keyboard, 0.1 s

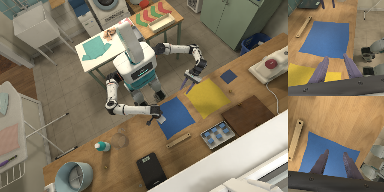R -86 1103 260, 0 100 0, -67 0 74, 48. L 135 1103 499, -47 75 -47, -72 -2 70, 50. Base. Camera 1230, -17 90 39, 98 18 0

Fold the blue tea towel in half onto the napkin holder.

R> d2 s4 e3 L> a1 f1 s16 i3 e3 l5
